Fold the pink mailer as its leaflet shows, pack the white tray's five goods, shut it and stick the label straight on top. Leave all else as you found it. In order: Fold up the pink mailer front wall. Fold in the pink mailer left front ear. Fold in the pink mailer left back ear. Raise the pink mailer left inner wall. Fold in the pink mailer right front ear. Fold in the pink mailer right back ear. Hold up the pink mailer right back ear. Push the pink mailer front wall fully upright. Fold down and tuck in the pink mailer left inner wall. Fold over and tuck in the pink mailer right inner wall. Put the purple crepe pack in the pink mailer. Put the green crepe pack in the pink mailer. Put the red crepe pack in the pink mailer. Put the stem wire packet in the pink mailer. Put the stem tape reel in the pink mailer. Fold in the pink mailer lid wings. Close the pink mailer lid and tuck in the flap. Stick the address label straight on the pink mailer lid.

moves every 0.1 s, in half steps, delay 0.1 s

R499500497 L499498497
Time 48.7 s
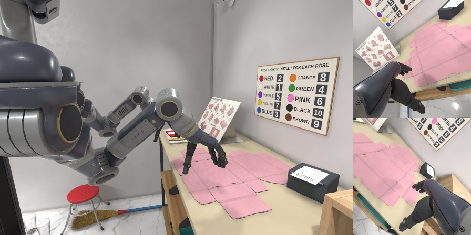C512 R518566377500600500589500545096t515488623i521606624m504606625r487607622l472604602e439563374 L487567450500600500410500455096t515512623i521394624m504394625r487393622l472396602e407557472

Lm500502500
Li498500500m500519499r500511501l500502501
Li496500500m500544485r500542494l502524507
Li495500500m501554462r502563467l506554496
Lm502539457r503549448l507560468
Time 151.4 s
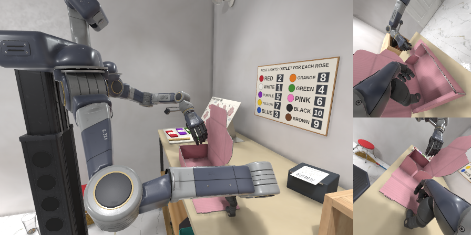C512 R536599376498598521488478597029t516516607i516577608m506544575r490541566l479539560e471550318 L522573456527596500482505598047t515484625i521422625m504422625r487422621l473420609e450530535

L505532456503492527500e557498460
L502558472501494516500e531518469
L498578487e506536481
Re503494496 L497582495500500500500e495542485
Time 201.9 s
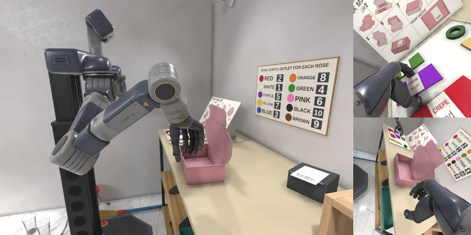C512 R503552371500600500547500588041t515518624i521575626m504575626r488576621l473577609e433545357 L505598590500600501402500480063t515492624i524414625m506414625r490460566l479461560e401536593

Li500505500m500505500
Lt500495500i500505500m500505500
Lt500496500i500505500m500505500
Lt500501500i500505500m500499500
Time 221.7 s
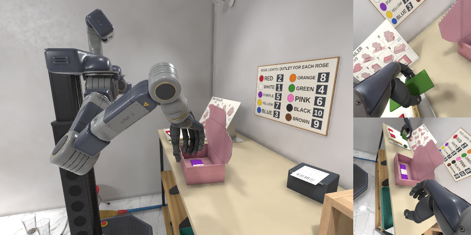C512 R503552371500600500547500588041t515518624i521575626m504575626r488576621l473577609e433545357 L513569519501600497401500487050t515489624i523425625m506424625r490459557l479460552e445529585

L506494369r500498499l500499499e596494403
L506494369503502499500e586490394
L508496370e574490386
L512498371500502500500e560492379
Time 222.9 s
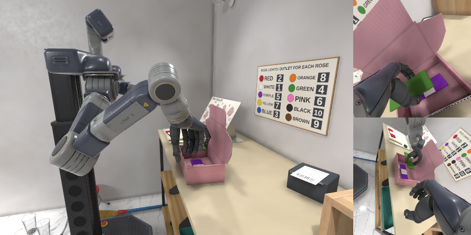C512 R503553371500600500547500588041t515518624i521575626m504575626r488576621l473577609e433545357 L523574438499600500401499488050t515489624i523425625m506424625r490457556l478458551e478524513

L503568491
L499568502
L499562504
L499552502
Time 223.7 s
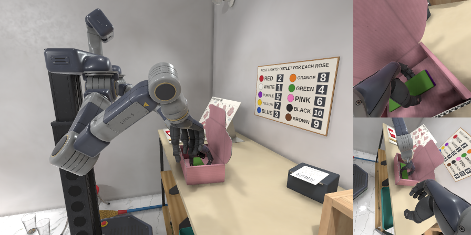C512 R503553371500600500547500588041t515518624i521575626m504575626r488576621l473577609e433545357 L525596434500600500401500488049t515490624i523425625m506425625r490457556l478458551e473533506

Lt499488499i500505499m500506499
Lt500496500i500502500m500502500
Lt500501500i500499500m500499500
Lt500502500i500497500m500498500
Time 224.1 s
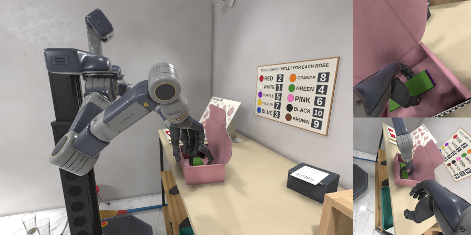C512 R503553371500600500547500588041t515518624i521575626m504575626r488576621l473577609e433545357 L525596434500600500401500489051t515491624i524425625m506425625r490457556l478458551e473534506

Lt500502500i500496500m500496500
Lt500503500i500495500m500495500
Lt500504500i500492500m500488501r500502504l500501504
Lt500501500m500487501r500501504l500501503
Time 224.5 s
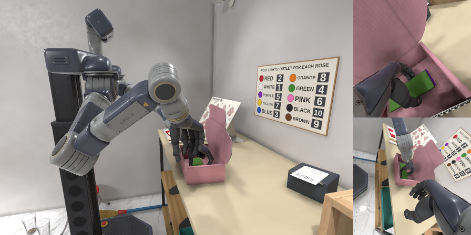C512 R503553371500600500547500588041t515518624i521575626m504575626r488576621l473577609e433545357 L524597434500600500401500489057t515494624i524421625m506423624r490457556l478458551e473534506

Lt500498500m500494500r500502507l501502506
Lm501500500r500501504l500501503
Lm500502500r500499503l500500503
L497496501r500500502l500500502
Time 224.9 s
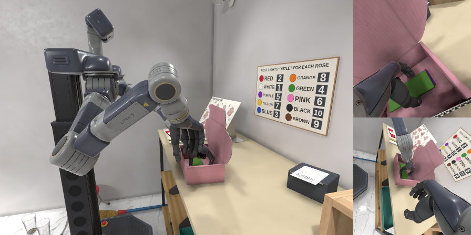C512 R503553371500600500547500588041t515518624i521575626m504575626r488576621l473577609e433545357 L525597434500600500401500488065t515493624i524414625m506413625r490459563l478460557e473534506

L497492501r500501503
L497474501
L497450501l501500501e512472502
L499424502
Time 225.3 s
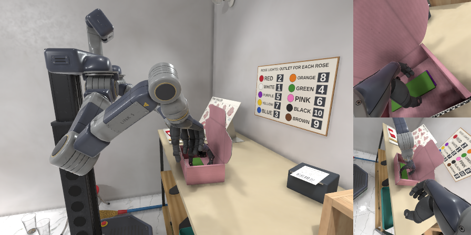C512 R503553371500600500547500588041t515518624i521575626m504575626r488576621l473577609e433545357 L524593434500600500401500489064t515493624i524414625m506413625r490460566l478461558e474533506

L497408509
L485412544
L475426582e519480582
L471446611e512486608
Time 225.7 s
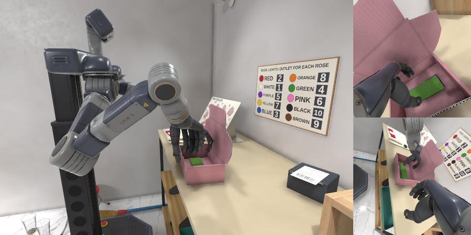C512 R503553371500600500547500588041t515518624i521575626m504575626r488576621l473577609e433545357 L523575440500600499401500489064t515493624i524414625m506413625r490460566l479460559e477526512

L473464624e500498618
L475482631e486506622
L477494632e473510624
L479500632e459512621
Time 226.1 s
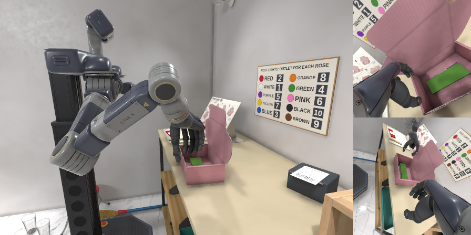C512 R503552371500600500547500588041t515518624i521575626m504575626r488576621l473577609e433545357 L517568466501600499401500489064t515493624i524414625m506413625r490460566l479460559e477525538

L478502634e446516617
L474504633502496501500e437510614
L469504631502494501500e426506606
L466504628502494501500e413508602
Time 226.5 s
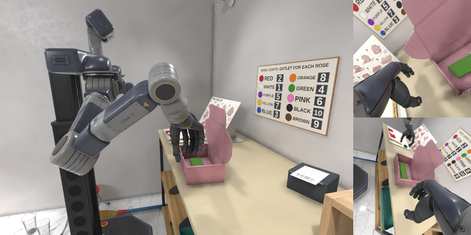C512 R503553371500600500547500588041t515518624i521575626m504575626r488576621l473577609e433545357 L513569495501600500401501487064t515493624i524414625m506413625r490460566l479460559e466527564

L462504626499492502500e404504590
L459504628499490502500e392502584
L459504628500490500500e381502572
L459504628502488501500e374502561
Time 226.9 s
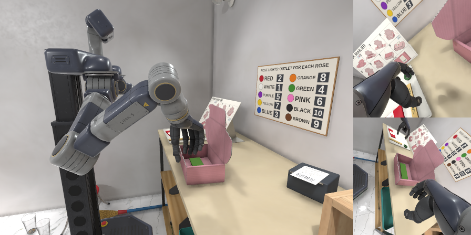C512 R503553371500600500547500588041t515518624i521575626m504575626r488576621l473577609e433545357 L506569519500600499402500482064t515493624i524414625m506413625r490460566l479460559e444529585

L459504628502488501500e370496547
L460504626500490500500e369492532
L460506626500490500500e371490520
L460508626500490500500e378492505
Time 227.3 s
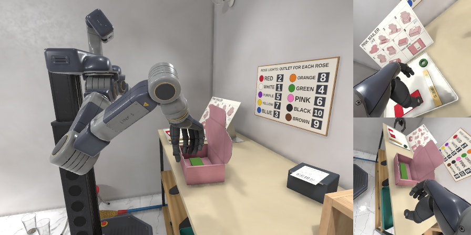C512 R503552371500600500547500588041t515518624i521575626m504575626r488576621l473577609e433545357 L497571547500600500403500474064t515493624i524414625m506413625r490460566l479460559e415528596

L463518616500490500500e394494496
L475546580500492500500
L485572544
L494572517
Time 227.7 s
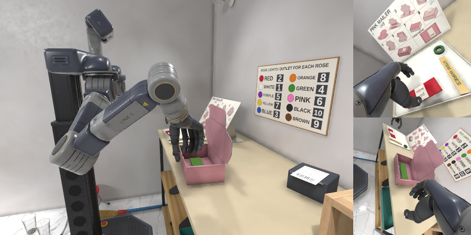C512 R503552371500600500547500588041t515518624i521575626m504575626r488576621l473577609e433545357 L490576570500600499406500467064t515493624i524414625m506413625r490460566l479460559e393528595

L497554503
L498528499
hold
hold
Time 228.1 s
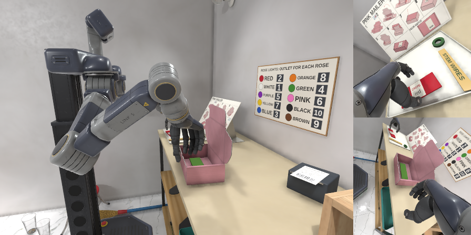C512 R503552371500600500547500588041t515518624i521575626m504575626r488576621l473577609e433545357 L489588572500600500406500467064t515493624i524414625m506413625r490460566l479460559e390535592

hold
L499512502
L500528506
L500536506
L498538506e500512494
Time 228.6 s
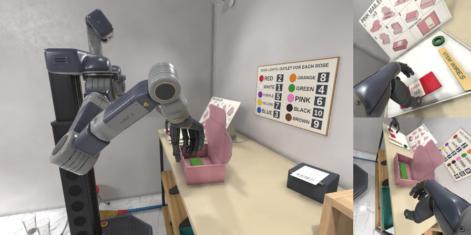C512 R503552371500600500547500588041t515518624i521575626m504575626r488576621l473577609e433545357 L489591573500600500406500467064t515493624i524414625m506413625r490460566l479460559e390536592

L499532504
L497526501
L498514499
hold
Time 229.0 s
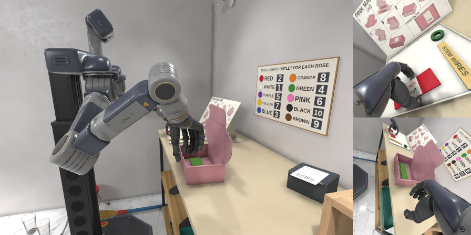C512 R503552371500600500547500588041t515518624i521575626m504575626r488576621l473577609e433545357 L489598573500600500406500467064t515493624i524414625m506413625r490460566l479460559e390539590

hold
Lt500494500i500506500m500505500
hold
Li500505500
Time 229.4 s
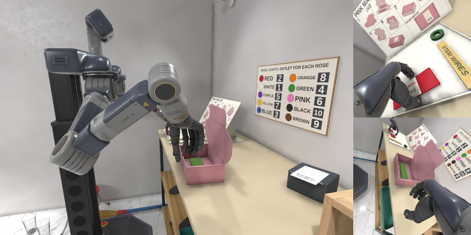C512 R503553371500600500547500588041t515518624i521575626m504575626r488576621l473577609e433545357 L490598573500600500406500467060t514492624i524417625m506415625r490460566l479460559e390540590

Lt501495500i500505500m501504500
Lt501495500i500505500m501505500
Li500505500
Lt501500500i500499500m500504500
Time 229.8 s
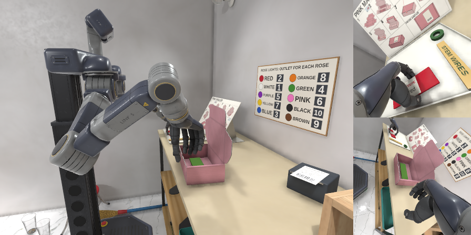C512 R503553371500600500547500588041t515518624i521575626m504575626r488576621l473577609e433545357 L490598573500600500406500467052t515489624i524422625m507421625r490460566l479460559e390539590

Lt500496500i500501500m499500500
Lt501490500i500504500m499502500r500500498l500500499
Lt501485499i499507499m500505499r500500497l500500497
L497490501t501484498m500506499r500500497
L497468501t501484498i499508499m500507499r500500497l501500498
L500440494i500509499r500500497l501499498
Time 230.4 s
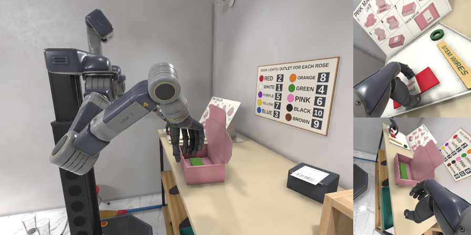C512 R503553371500600500547500588041t515518624i521575626m504575626r488576621l473577609e433545357 L489598573500600500406500467050t515487624i523422625m506422625r490460563l479460557e390539590

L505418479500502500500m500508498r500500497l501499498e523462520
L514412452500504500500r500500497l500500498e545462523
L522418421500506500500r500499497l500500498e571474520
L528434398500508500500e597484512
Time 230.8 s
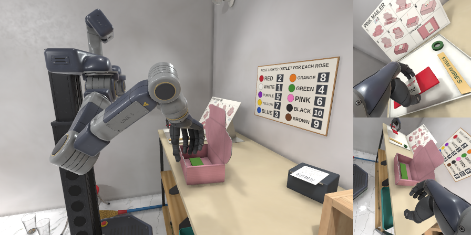C512 R503552371500600500547500588041t515518624i521575626m504575626r488576621l473577609e433545357 L491582568500600500405500468049t515487624i524422625m507422625r490460560l479460554e394532594

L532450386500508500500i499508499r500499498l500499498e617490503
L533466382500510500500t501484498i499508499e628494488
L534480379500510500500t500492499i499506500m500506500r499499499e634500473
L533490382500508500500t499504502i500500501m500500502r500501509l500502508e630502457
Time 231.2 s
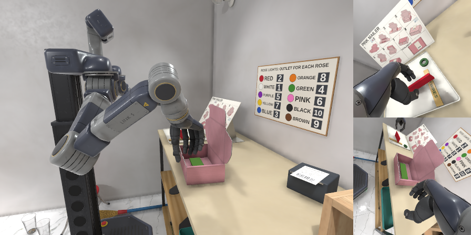C512 R503553371500600500547500588041t515518624i521575626m504575626r488576621l473577609e433545357 L497571548500600500404500473029t516474623i523430624m506429623r490459557l479459552e418530595

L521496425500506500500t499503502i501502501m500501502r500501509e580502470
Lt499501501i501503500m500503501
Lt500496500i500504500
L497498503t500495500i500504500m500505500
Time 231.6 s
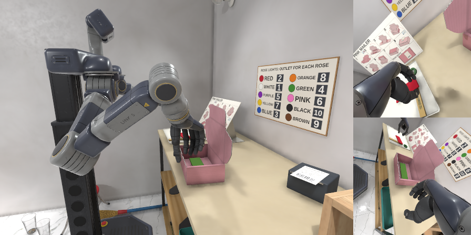C512 R503553371500600500547500588041t515518624i521575626m504575626r488576621l473577609e433545357 L503569528500600500402500478025t515473624i524434625m506432625r490460566l478461559e436530589

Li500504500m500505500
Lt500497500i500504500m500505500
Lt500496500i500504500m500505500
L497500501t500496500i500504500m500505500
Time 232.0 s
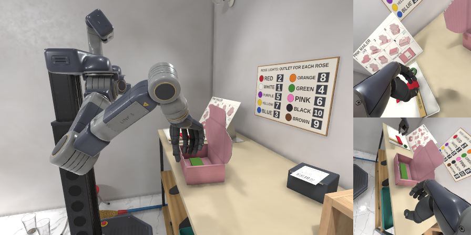C512 R503553371500600500547500588041t515518624i521575626m504575626r488576621l473577609e433545357 L503569528500600500402500479015t515468624i524439625m506438625r490460566l478461560e436530589

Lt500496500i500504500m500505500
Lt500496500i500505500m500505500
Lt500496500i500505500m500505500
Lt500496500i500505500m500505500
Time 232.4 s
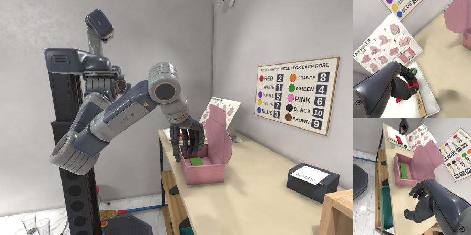C512 R503552371500600500547500588041t515518624i521575626m504575626r488576621l473577609e433545357 L503569528500600500402500479004t515464624i524444625m506445625r490460566l478461560e436530589

L501502511t500509500i500489500m500489500
L505504529498498499500t500519500i500484500m500480500
L509508549496494499500t500526500i501475500m500474500
L513512568494494498500t500525500i500474500m500475500
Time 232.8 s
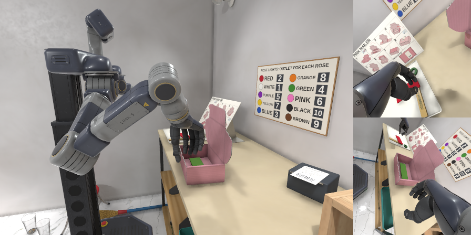C512 R503553371500600500547500588041t515518624i521575626m504575626r488576621l473577609e433545357 L504570531500600500402500478017t515470625i524438625m506437625r490460566l478461560e434530590

L516514577494494498500e443502519
L519516582494492498500e449500514
L518518578494492498500e454506510
L516524571494494498500e463510504
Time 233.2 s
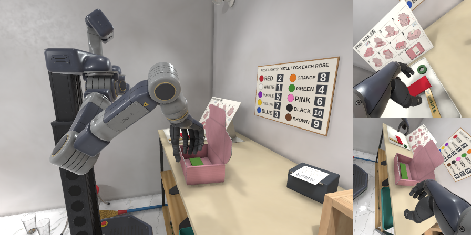C512 R503552371500600500547500588041t515518624i521575626m504575626r488576621l473577609e433545357 L507573544501600496404500474065t515493625i524413626m506413625r490460566l478461560e422531593

L511536554496496499500
L504550531
L500552513
L499544504
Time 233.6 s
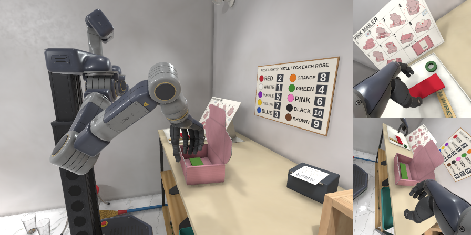C512 R503552371500600500547500588041t515518624i521575626m504575626r488576621l473577609e433545357 L511581558502600493405499470068t515495625i524412625m506412625r490460566l478461560e416535593

L499530502
L498512499
hold
hold
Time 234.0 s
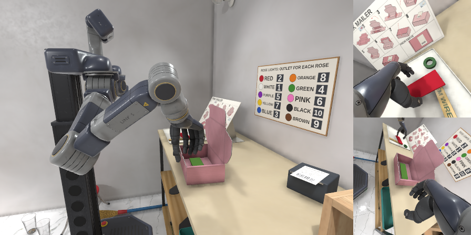C512 R503552371500600500547500588041t515518624i521575626m504575626r488576621l473577609e433545357 L511588558502600493405500470068t515495625i524412625m506412625r490460566l478461560e415539592

hold
L497512501501498498500e498502499
L499526504
L498534506501500498500
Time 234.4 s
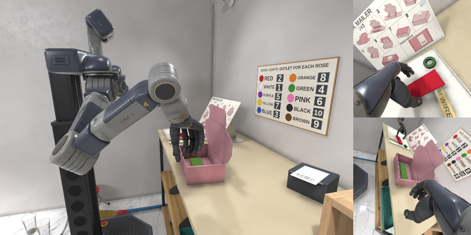C512 R503552371500600500547500588041t515518624i521575626m504575626r488576621l473577609e433545357 L511589558502600493405500469068t515495625i524412625m506412625r490460566l478461560e414539592

L497534503501500498500
L497530501
L498524499
L497514501
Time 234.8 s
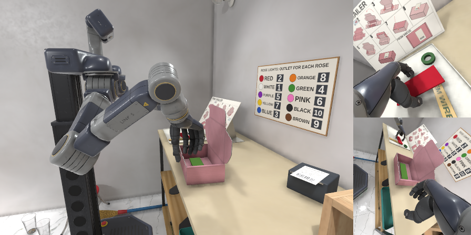C512 R503552371500600500547500588041t515518624i521575626m504575626r488576621l473577609e433545357 L511597559503600493405501469068t515495625i524412625m506412625r490460566l478461560e413543590

hold
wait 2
Lt500495500i500505500m500505500
hold
Lt500495500i500505500m500505500
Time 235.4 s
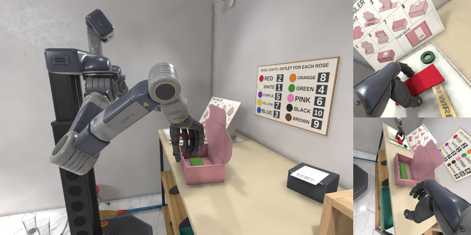C512 R503552371500600500547500588041t515518624i521575626m504575626r488576621l473577609e433545357 L511598559503600494405501469066t515494625i524413625m506413625r490460566l478461560e413544589

Lt500496500i500505500m500505500
Lt500496500i500505500m500505500
Lt500496500i500505500m500505500
Lt500501500i500505500m500501500
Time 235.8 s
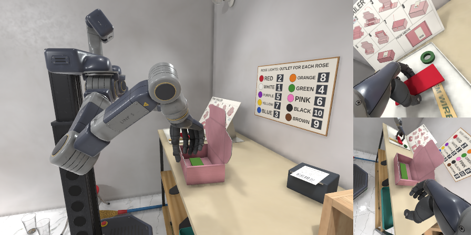C512 R503552371500600500547500588041t515518624i521575626m504575626r488576621l473577609e433545357 L511598559503600494405501469053t515488625i524420625m506419625r490460566l478461560e413544589

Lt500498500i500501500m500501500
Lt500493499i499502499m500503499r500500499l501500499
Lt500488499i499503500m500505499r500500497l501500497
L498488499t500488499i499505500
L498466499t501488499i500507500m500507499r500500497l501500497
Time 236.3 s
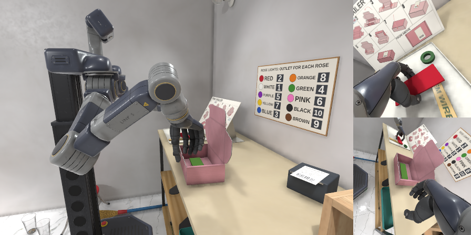C512 R503552371500600500547500588041t515518624i521575626m504575626r488576621l473577609e433545357 L511598559503600494405501469051t515487624i524421625m506421625r490460565l479461558e413544589

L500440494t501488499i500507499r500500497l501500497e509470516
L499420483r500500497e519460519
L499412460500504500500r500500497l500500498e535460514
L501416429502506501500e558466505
